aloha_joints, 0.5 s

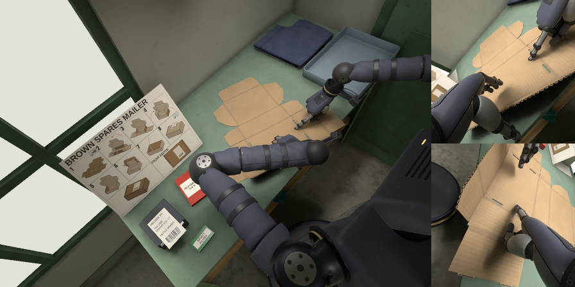R joints 98 52 -110 100 106 -58 -40, 497 -218 804, -4 -26 -96, 15 95 -27, 0, tips 26 84 87, 27 151 86, 5 40 64, -10 38 59, -21 38 54. L joints 89 17 -96 128 52 -101 113, 401 -3 849, 0 0 -100, -100 -6 0, 96, tips 15 11 123, 21 -105 125, 4 -104 125, -13 -101 122, -29 -100 105. Torso joints 576. Camera 69 321 1712, 51 -11 -86, -43 -89 -14
[1.548, 0.291, -1.669, 2.236, 0.899, -1.769, 1.967, 1.00, 0.015, 0.011, 0.123, 0.021, -0.105, 0.125, 0.004, -0.104, 0.125, -0.013, -0.101, 0.122, -0.029, -0.100, 0.105, 1.704, 0.910, -1.925, 1.750, 1.855, -1.011, -0.698, 0.00, 0.026, 0.084, 0.087, 0.027, 0.151, 0.086, 0.005, 0.040, 0.064, -0.010, 0.038, 0.059, -0.021, 0.038, 0.054, 0.576]

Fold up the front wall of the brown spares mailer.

[1.508, 0.346, -1.590, 2.103, 1.095, -1.669, 1.796, 0.84, 0.015, -0.001, 0.124, 0.021, -0.100, 0.126, 0.004, -0.096, 0.125, -0.013, -0.096, 0.122, -0.028, -0.095, 0.107, 1.707, 0.899, -1.936, 1.747, 1.840, -1.019, -0.680, 0.00, 0.026, 0.084, 0.088, 0.029, 0.142, 0.099, 0.006, 0.041, 0.064, -0.010, 0.038, 0.059, -0.020, 0.037, 0.055, 0.575]
